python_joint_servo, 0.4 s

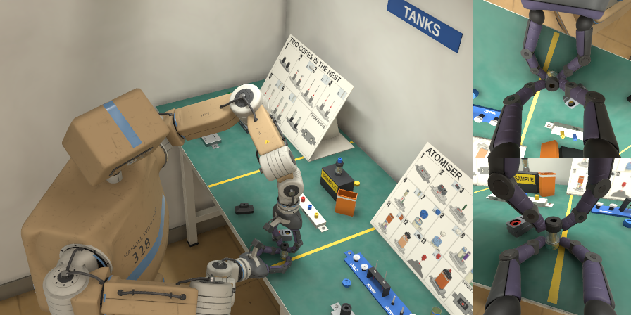R joints 92 -7 -135 97 24 -52 -168, 434 150 10, 61 73 -31, 76 -64 0, 20, tips 0 -18 146, 0 18 147. L joints 121 11 -118 87 -68 27 134, 438 155 47, 0 0 -100, -86 51 0, 17, tips 0 17 146, 0 -16 146. Torso joints 367. Base. Camera 540 -931 1227, -17 76 -62, 98 21 -1
right.servo_j([1.614, -0.123, -2.365, 1.694, 0.424, -0.899, -2.927])
right.gripper.move(0.020)
right.move_thumb(0.000, -0.018, 0.146)
right.move_index(0.000, 0.018, 0.147)
left.servo_j([2.110, 0.188, -2.060, 1.526, -1.195, 0.477, 2.346])
left.gripper.move(0.017)
left.move_thumb(0.000, 0.017, 0.146)
left.move_index(0.000, -0.016, 0.146)
torso.move(0.367)
base.move(0.000, 0.000, 0.000)

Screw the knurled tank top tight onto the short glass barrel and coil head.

right.servo_j([1.615, -0.123, -2.364, 1.695, 0.422, -0.898, -2.926])
right.gripper.move(0.005)
right.move_thumb(0.000, -0.015, 0.145)
right.move_index(0.000, 0.014, 0.145)
left.servo_j([2.192, 0.146, -2.213, 1.577, -1.018, 0.533, 1.461])
left.gripper.move(0.002)
left.move_thumb(0.000, 0.003, 0.139)
left.move_index(0.000, 0.005, 0.137)
